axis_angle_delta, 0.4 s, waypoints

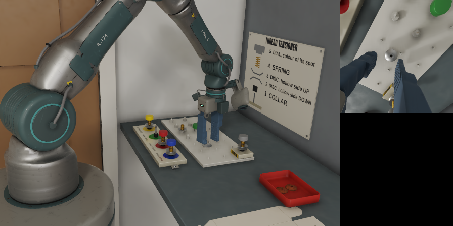R 551 -272 41, 2 -2 -100, 85 -53 3, 44. Base. Camera -549 -507 517, 89 32 -33, 34 -94 2

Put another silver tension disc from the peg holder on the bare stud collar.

position: -0.3 0.2 0.2; rotation: -0.05 -0.06 -1.00 18.0
base: 0.0 0.0 0.0
